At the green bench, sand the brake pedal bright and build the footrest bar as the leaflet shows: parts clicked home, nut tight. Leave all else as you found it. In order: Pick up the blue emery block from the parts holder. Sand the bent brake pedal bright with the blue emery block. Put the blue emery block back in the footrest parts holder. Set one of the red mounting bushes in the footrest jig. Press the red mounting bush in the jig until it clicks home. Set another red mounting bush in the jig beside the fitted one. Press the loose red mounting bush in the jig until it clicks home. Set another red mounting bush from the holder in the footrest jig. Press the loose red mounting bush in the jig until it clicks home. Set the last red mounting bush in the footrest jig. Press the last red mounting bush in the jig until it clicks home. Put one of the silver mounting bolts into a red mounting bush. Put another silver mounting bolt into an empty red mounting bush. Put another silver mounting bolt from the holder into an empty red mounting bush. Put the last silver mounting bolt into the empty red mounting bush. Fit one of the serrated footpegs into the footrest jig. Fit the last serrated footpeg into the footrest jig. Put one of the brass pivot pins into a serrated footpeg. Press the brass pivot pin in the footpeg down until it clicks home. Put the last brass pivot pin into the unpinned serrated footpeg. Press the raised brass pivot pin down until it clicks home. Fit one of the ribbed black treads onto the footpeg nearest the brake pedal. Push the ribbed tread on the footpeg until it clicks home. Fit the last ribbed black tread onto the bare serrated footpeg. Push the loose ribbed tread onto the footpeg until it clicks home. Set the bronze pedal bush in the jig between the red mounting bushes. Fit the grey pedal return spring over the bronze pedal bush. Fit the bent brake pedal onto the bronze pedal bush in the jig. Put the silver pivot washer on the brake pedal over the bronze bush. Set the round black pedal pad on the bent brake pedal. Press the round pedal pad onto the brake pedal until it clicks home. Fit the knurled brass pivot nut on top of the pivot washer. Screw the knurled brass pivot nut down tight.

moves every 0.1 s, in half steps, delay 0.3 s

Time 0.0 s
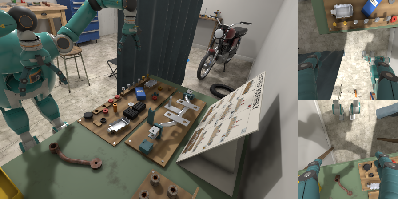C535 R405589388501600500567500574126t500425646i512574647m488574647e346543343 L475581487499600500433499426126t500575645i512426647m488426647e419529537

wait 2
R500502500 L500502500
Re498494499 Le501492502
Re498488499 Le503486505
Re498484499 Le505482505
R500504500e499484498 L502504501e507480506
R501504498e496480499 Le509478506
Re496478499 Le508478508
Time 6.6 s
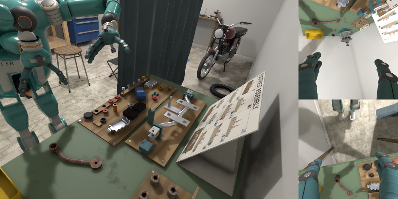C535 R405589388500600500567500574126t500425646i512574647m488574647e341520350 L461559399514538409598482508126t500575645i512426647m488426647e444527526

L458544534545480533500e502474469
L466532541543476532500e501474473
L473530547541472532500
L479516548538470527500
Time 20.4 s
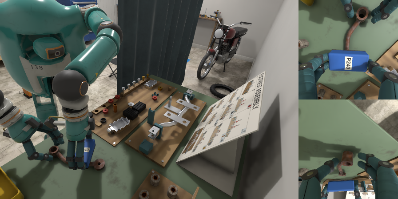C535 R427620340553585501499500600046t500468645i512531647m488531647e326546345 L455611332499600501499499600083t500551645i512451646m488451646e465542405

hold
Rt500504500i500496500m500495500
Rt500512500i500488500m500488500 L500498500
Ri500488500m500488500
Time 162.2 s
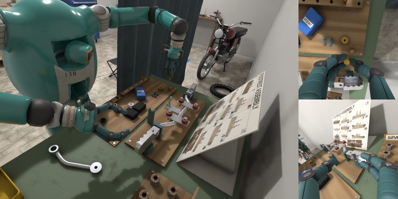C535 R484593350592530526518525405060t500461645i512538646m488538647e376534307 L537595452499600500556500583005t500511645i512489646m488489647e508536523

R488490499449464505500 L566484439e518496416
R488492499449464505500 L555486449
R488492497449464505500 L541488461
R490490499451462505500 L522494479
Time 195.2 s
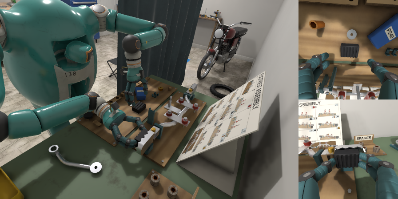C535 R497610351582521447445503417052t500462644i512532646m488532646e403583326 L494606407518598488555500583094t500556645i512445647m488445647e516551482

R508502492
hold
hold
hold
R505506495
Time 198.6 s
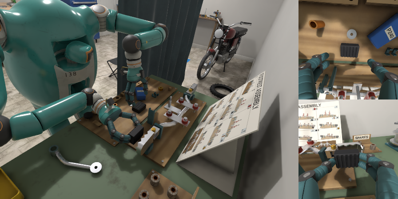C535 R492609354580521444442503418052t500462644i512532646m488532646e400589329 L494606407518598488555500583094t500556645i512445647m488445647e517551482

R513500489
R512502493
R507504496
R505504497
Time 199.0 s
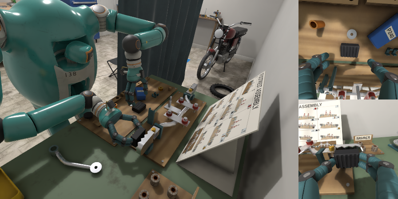C535 R494610351583521448446503416052t500462644i512532646m488532646e398587326 L494606407518598488555500583094t500556645i512445647m488445647e517551482

R502504499
R505502497
R507502496
R508500494500498500500
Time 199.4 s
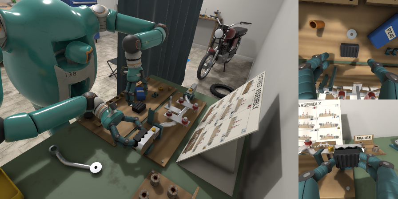C535 R496610351583521448446503416052t500462644i512532646m488532646e399587326 L494606407518598488555500583094t500556645i512445647m488445647e517551482

R508500494
R508500492500496500500
R508500494
R505500495500496500500
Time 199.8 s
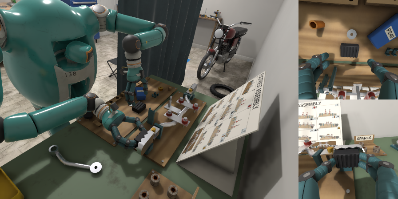C535 R497610350583521448447503416052t500462644i512532646m488532646e399587326 L494606407518598488555500583094t500556645i512445647m488445647e517552482

R503500497
hold
hold
Rt500532491i500474492m500474492
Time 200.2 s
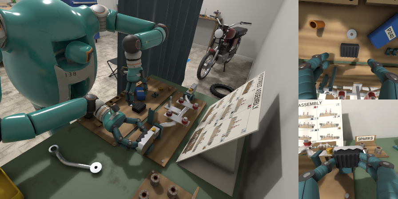C535 R499610349584521450449503414052t500462644i512532646m488532646e398586325 L494606407518598488555500583094t500556645i512445647m488445647e517552482

R498500501t500511498i500491498m500491498
Rt500499500i500501500m500501500
Rt500498500i500502500m500502500
Rt500498500i500503500m500503500
R498502501t500497500i500504500m500504500
R493502504t500495500i500508500m500508500
R487500509t500497500e499496498
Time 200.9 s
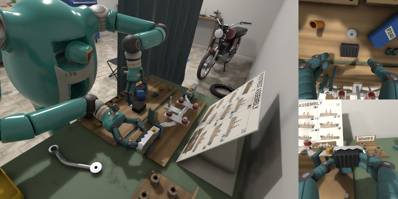C535 R498610349584521450449503414058t500459645i512534646m488534646e398586325 L494606407518598488555500583094t500556645i512445647m488445647e517551482

R478500511t500500501m500504500
R471500507
R470502490
R473496468
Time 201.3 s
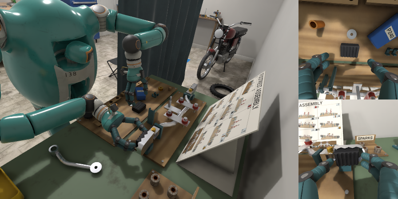C535 R497611350584521451449503414068t500455645i512540646m488540646e398586325 L494606407518598488555500583094t500556645i512445647m488445647e517551482

R475498460
R480500466
R494500476
R506500485
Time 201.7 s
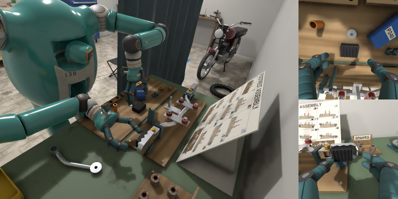C535 R490610346584521450449503414068t500457646i512542646m488541646e390584321 L494606407518598488555500583094t500556645i512445647m488445647e516551482

R513500491
R514498493e511490497
R512498493
R513500491
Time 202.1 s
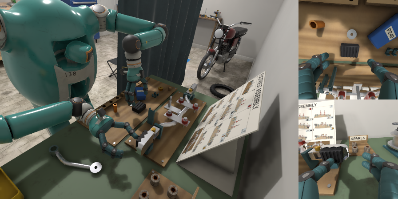C535 R489610341584521450449503414068t500457646i512542646m488541646e388582319 L494606407518598488555500583094t500556645i512445647m488445647e516551482

R513502491
R513500491
R516500488
R518500486
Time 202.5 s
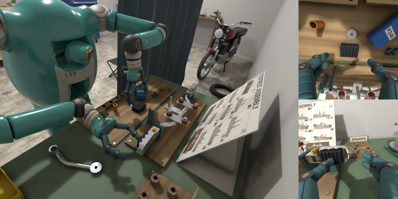C535 R491610340585520451449503414068t500457645i512542646m488541646e390581319 L494606407518598488555500583094t500556645i512445647m488445647e516551482

hold
hold
R516502486
R519500482
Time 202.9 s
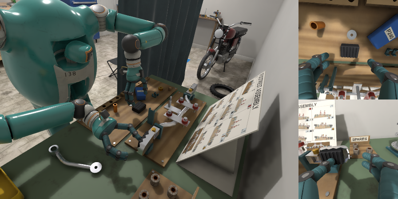C535 R492610340586521453451503413067t500458645i512542646m488541646e389581319 L494606407518598488555500583094t500556645i512445647m488445647e516551482

R524500480
R525500478t500498502
R525502478t500497502 L505502497500500500500
R527502478
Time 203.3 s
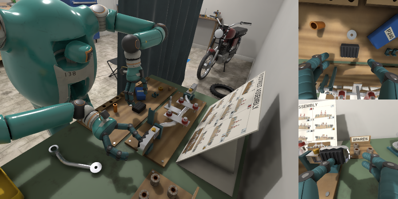C535 R492610340586521454452504412066t500458644i512542646m488541646e389580319 L494606407518598488555500583094t500556645i512445647m488445647e516551482

R527502476
Rt500496503
Rt500495503
hold
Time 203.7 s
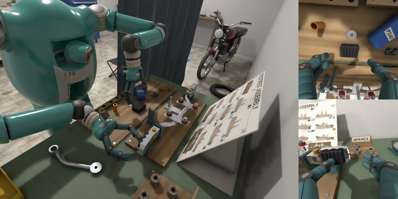C535 R493610340587521455453504412066t500459644i512542646m488541646e389580318 L493606407519597488555500583094t500556645i512445647m488445647e516551482

hold
R510500492t500495502 L508518500500502500500t500495500i500504500m500504500
R494498507t500494502 L508532500t500487500i500512500m500512500
R490498514 L508540502i500512500
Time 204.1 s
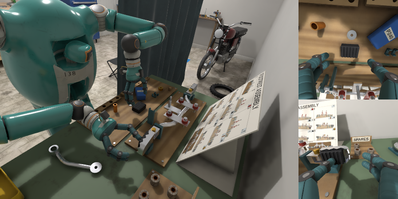C535 R493610340587520456454504411066t500458645i512542646m488541646e388580318 L493606407519597488555500583094t500556645i512445647m488445647e516551482

R484496514 L503542503t500492500i500512500m500512500
R475494514t500500499 L499536502t500496500i500512500m500512500
R475494516t500503498 L499528502t500497500i500512500m500512500
R480496511t500504498 L502518501t500495500i500512500m500512500
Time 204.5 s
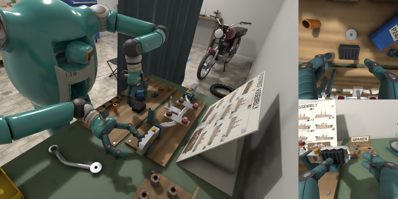C535 R492610341585521452451503413071t500453647i512542646m488541646e389581319 L495612407519598488556500583075t500546646i512454647m488454647e516554483

R488498507t500503499e499496498 Lt500489500i500499500m500504500
R493498504 L500502500t500499500i500501500
Lt500485497i500512497m500511497
Lt500471492i500526493m500525493
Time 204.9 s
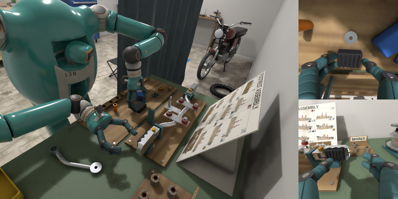C535 R486608344584521451449503414068t500456645i512542646m488541646e387582319 L495618407519597487556500583056t500541646i512468647m488468647e516558483

Lt500460485i500533489m500533489
hold
Lt500459485i500532489m500532489
Lt500460485
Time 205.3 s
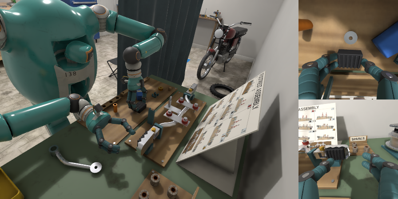C535 R485608345584521450449503414068t500457645i512542646m488541646e387582319 L495618408519597488556500583053t500538645i512469646m488469646e515558483

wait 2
L505494503499502498500
L511488507498506493500
L513484512497516487500
L517484515497526481500
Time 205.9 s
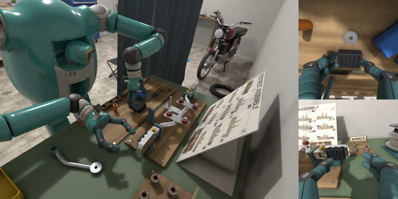C535 R485608345584521450449503414068t500457645i512542646m488541646e387582319 L495618408519597487556500583050t500537645i512470646m488470646e515558483

L521482516496534476500
L524482519499538475500
L527484522501538471500
L531484525503538468500
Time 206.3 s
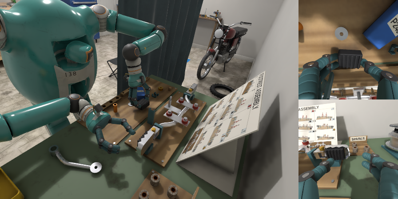C535 R485608345584520451449503414068t500457645i512542646m488541646e387582319 L499615410527594481567495574050t500537645i512470646m488470646e516555487

L534484526505540466500
L538484529507540465500
L541486532512538464500
L545488533514538462500
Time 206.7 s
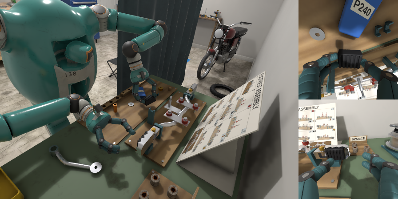C535 R485608345584520451449503414068t500457645i512542646m488541646e387582319 L506610415543585470584474548050t500537645i512470646m488470646e516549498

L547490533517538461500
L548492538521536460500
L550494538524536457500
L552496537528534456500
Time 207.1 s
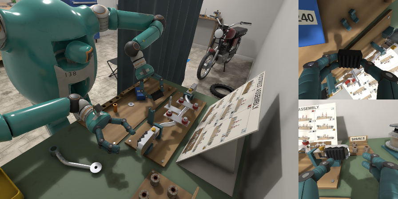C535 R485608345584520451449503414068t500457645i512542646m488541646e387582319 L515608421555576464584450522050t500537645i512470646m488470646e515545507

L552496537532532457500
L552496537534532457500e486480529
L550500536537532456500e488482528
L548502536539532455500
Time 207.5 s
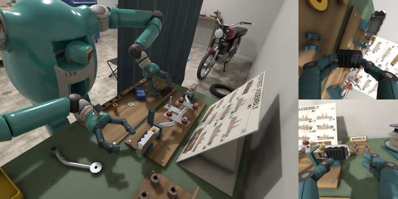C535 R485608345584521451449503414068t500457645i512542646m488541646e387582319 L527606429567563461565424489050t500537645i512470646m488470646e512541516

L544504535541530455500
L545502533544528454500
L540504529545528456500
L536506526546526459500
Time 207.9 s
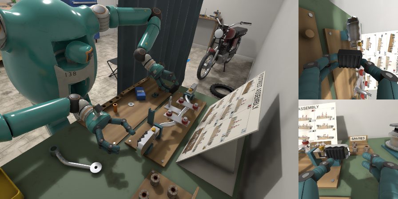C535 R485608345584521451449503414068t500457645i512542646m488541646e387582319 L539606438578548459525417451050t500537645i512470646m488470646e508538524

L533506523546526459500
L530506520544526460500
L524508519543524462500e499496502
L521508516540522465500
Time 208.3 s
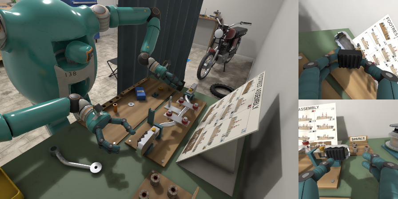C535 R485608345584521450449503414068t500457645i512542646m488541646e387582319 L548607443583535456486437424050t500537645i512470646m488470646e507538526

L518506511538522467500
L514508510536520468500
L509508506532518473500
L505506503529516477500
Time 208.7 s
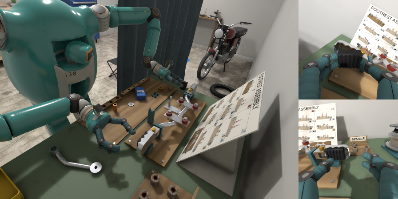C535 R485608345584520450449503414068t500457645i512542646m488541646e387582319 L552608446583527452461466414050t500537645i512470646m488470646e507538526

L505504503519510484500
L502504501508506494500
hold
hold
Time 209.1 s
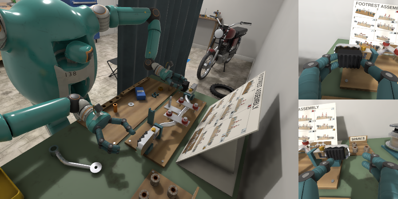C535 R485608345584521450449503414068t500457645i512542646m488541646e387582319 L554609447581522446446496416050t500537645i512470646m488470646e506538527

hold
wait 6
L504500499499496502500
L507500496501492502500
L511500490
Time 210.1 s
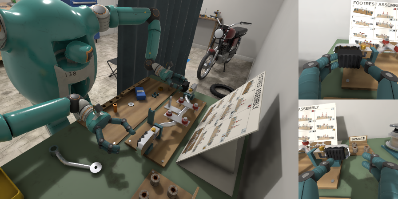C535 R485608345584521450449503414068t500457645i512542646m488541646e387582319 L554610447581522445444498417050t500537645i512470646m488470646e506538527

L513500491
L512502495
R500500500 L507504496
L505504497
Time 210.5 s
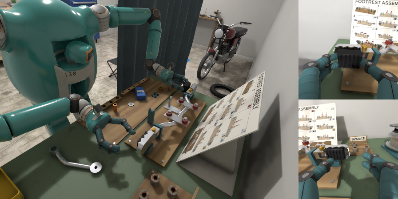C535 R485608345584521450449503414068t500457645i512542646m488541646e387582319 L556610446582524448447498415050t500537645i512470646m488470646e507539525

L503504497
L505502497
L507500496
L507498496
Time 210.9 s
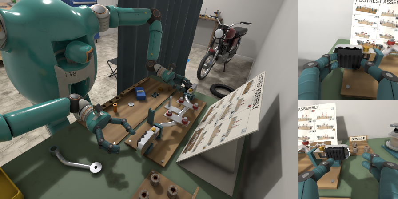C535 R486608345584521450449503414068t500457645i512542646m488541646e387582319 L558611445582524448447498415051t500538645i512469646m488469646e508539524

L507498496500502500500i500534488m500534488
L509500498500504500500
L509500498500504500500
L507500498500504500500
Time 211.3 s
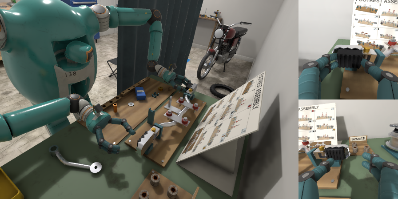C535 R486608345584521450449503414068t500457645i512542646m488541646e387582319 L559611444582524448447498415052t500538645i512469646m488469647e508539523

hold
hold
hold
Lt500478495i500518496m500518496
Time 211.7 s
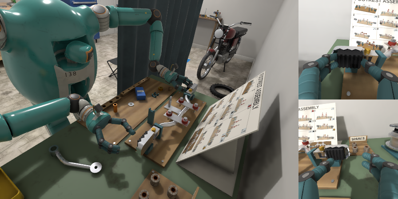C535 R485608345584521450449503414068t500457645i512542646m488541646e387582319 L561611444581524446445497417052t500538645i512469646m488469647e508539523

L498500501t500499500i500501500m500501500
Lt500501500i500499500m500499500
L498500501t500502500i500498500m500498500
L498500501t500503500i500497500m500497500
L497500503t500505500i500491500m500491500
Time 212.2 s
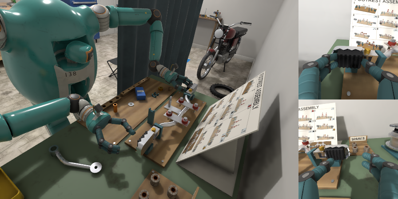C535 R485608345584521450449503414068t500457645i512542646m488541646e387582319 L560611444581524446445497417056t500541645i512467647m488467647e508539524

L493500504
L488500507t500501501
L484500514t500498501i500498500
L484500523e492490512
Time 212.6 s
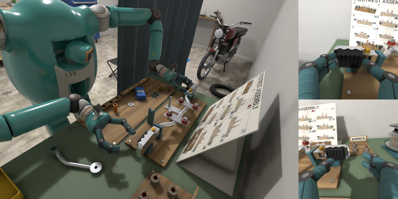C535 R485608345584521450449503414068t500457645i512542646m488541646e387582319 L560611444581524446445498417066t500544645i512462647m488462647e508539524

L499498533
L519498538
L527502538
L525498531
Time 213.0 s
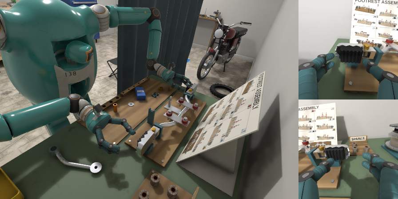C535 R485608345584520450449503414068t500457645i512542646m488541646e387582319 L557610449581524446445497417068t500543646i512458647m488458647e506537527

L519498515
L515500500
L513500491
L515500490
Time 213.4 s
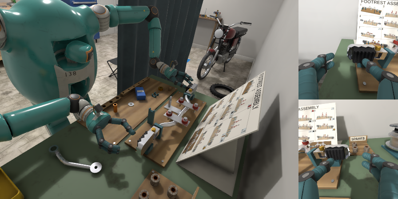C535 R486608345584521451449503414068t500457645i512542646m488541646e387582319 L562610456581523446445497417068t500543646i512458647m488458647e504536530

L515500492
L513500491
L511500490
L513498491
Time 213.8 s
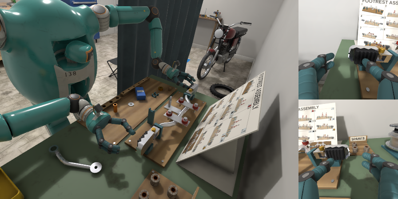C535 R485608345584521450449503414068t500457645i512542646m488541646e387582319 L565611454580524446444497417068t500543646i512458647m488458647e505536529

L515500490t500501500
L518500488
Lt500501500
L515500490
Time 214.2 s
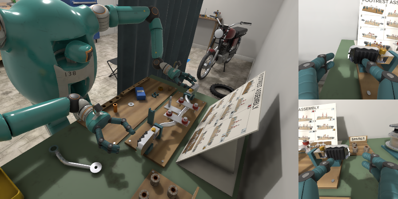C535 R485608345584520451449503414068t500457645i512542646m488541646e387582319 L566611453580524445444497417068t500543645i512458647m488458647e505537529

hold
hold
R508498510508486494500 L505498497t500495501i500505500m500505500
R511494520515474483500 L493498504
R510490523520466480500 L480494513t500495501i500505500m500505500
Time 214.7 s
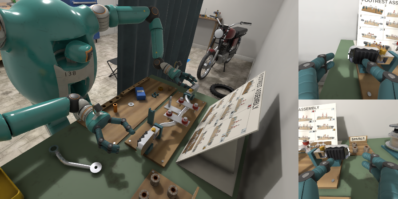C535 R485608345584520450449503414068t500457645i512542646m488541646e387582319 L567611453579524444443497418068t500543644i512458647m488458647e505537529

R508490525521460483500 L471492521t500495501i500505500m500505500
R504488524520456487500 L472492519t500490499i500508499m500508499
R503488519519454493500 L478496513498498501500t500476494i500518496m500518496
R500488516516450500500 L488496507487492511500t500501500i500500499m500501500
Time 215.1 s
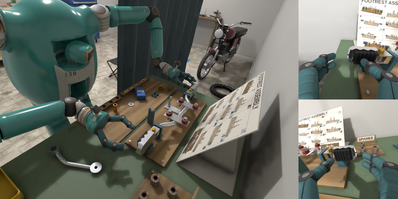C535 R488606350595515471469518407068t500457645i512542646m488541646e379579316 L564610455580524445444497417058t500538646i512463647m488463647e504535531

R494488513514448508500e466448479 L496496501475484522500i500495501m500495501
R490488508510448517500 L497494497467478529500e504490493
R485488502506448524500 L495494495464474532500
R480488497504452532500 L494494492460472533500
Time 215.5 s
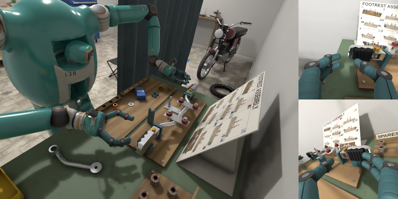C535 R488604354599513503499530405068t500457645i512542646m488541646e372573312 L560609457581524447447492416032t500523643i512474645m488474645e502535533

R475488491502456540500 L491492494458468534500
R470490488500460546500 L488494492455468538500
R465490482497466551500 L485492488452466539500
R462490479489474557500 L481492485452464541500
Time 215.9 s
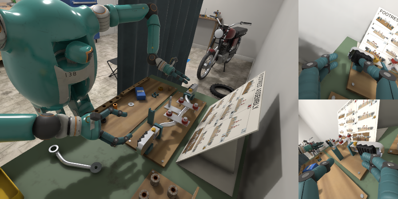C535 R484602355585532543530539413068t500457645i512542646m488541646e368557308 L559607456584532456473454415051t500535646i512467647m488466647e503533532

R459494475481482561500 L477494484452462541500
R456496472475492564500 L472494482449460542500
R452496471466500563500 L469494477451458543500
R452496471458506557500 L467494477454458541500
